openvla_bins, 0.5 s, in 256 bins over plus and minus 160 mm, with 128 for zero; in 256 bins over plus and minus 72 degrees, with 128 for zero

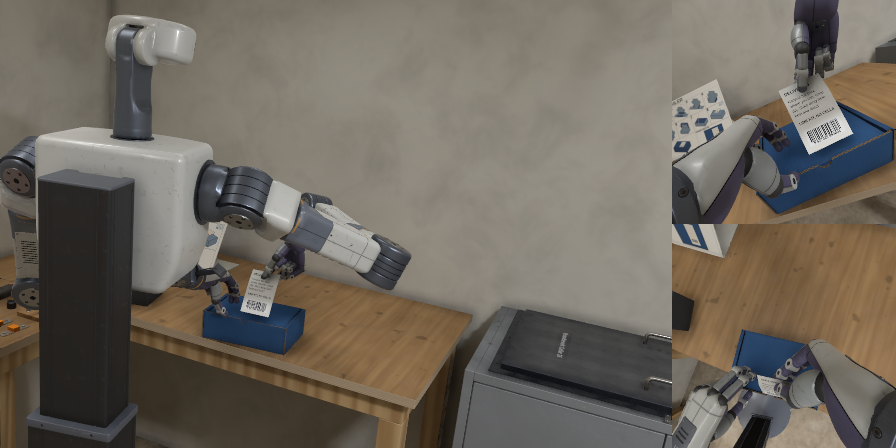R -179 135 1792, -70 68 -22, 21 49 85, 0, tips 15 40 124, 24 50 126, 6 52 125, -10 43 56, -22 42 51. L -275 209 1782, 27 84 47, -30 54 -79, 39, tips 16 -20 124, 23 -74 125, 6 -74 124, -10 -41 64, -21 -40 58. Base. Camera 1630, 10 -96 -26

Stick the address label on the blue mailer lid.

131 147 151 117 128 131 0 129 129 128 127 126 128 128 128 128 128 128 128 128 128 128 131 119 131 117 122 139 19 127 130 130 129 130 129 128 131 129 128 128 131 128 129 130 128 128 128
